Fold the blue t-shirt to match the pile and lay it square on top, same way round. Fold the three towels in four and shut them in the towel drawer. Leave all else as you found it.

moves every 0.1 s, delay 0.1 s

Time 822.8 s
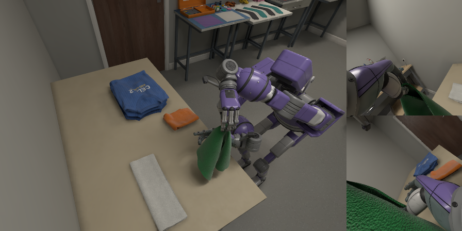C547 R535679376414507449449500586043t515526625i521604625m504566626r488567622e578696448 L547638366498587450503550587000t515458622i521443625m504444624r488447622e616637394

Rt500509497i499493502m500498499
Rt500501500i500496500m499500500r500496499
Ri500493500r500494499
Ri500492499m500501500r500494500
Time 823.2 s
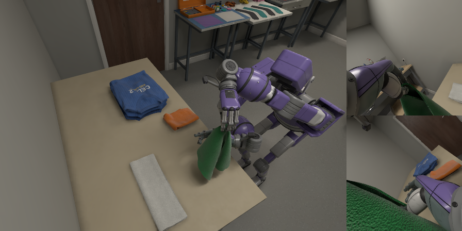C547 R535679376414507449449500586035t515531624i521597626m504564625r488571622e578696448 L547638366499587450503550587000t515458622i521443625m504444624r488447622e616637394

Ri500490499r500496500
Rt500501500i500490500m500499500r500495500
Rt500503500i500489500m500497500r500495500
R500500499i500488500r500496500e499496499
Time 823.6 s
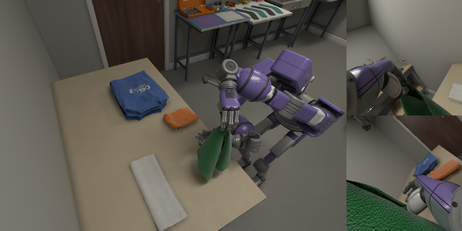C547 R535679376414507449449500586030t515529625i521585626m504564625r488565622e578696448 L547638366498587450503550587000t515458622i521443625m504444624r488447622e616637394

R501500499t500504500i500488500m500496500r500495500e498493499
R501499499t500504500i500488500m500497500e498493499
R501499499t500504500i500488500m500495500r500495500e499494499
R501500498t500504500i500490500e499494498
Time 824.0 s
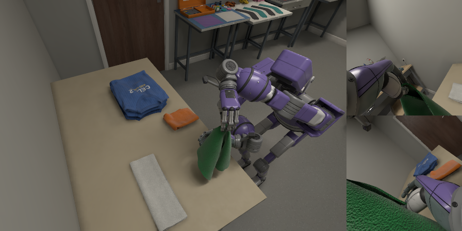C547 R535679376414507449449500586017t515533625i521571626m504560625r488560622e578694448 L547638366498587450503550587000t515458622i521443625m504444624r488447622e616637394

Rt500504500m500495500r500495500e499493498
R501500498t500505500i500494500m500495500r500495500
Rt500505500i500494500m500495500r500495500
Rt500505500i500494500m500495500r500495500
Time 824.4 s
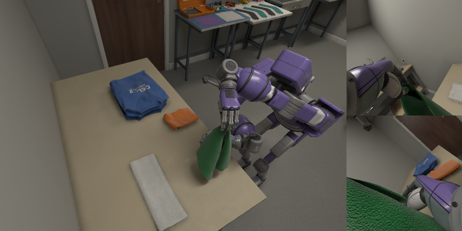C547 R536678375414507449449500586004t515538625i521560626m504554626r488554622e577692447 L547638366498587450503550587000t515458622i521443625m504444624r488447622e616637395

Rt500507499i500493499m500494499r500495500
Ri500492499m500493499r500495500
Rt500504499i500492499m501495499
Ri500492498m501497498
